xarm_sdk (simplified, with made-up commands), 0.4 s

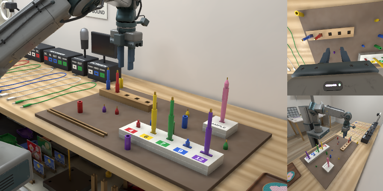R 611 -153 966, -1 0 -100, -23 -97 0, 34. Camera -398 -722 1281, 84 41 -35, 45 -89 3
arm.set_servo_cartesian([610.6, -153.3, 965.6, 179.9, 0.3, -13.4])
arm.set_gripper_position(261)

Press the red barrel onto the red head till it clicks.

arm.set_servo_cartesian([657.2, -94.8, 949.4, 180.0, 0.2, -13.3])
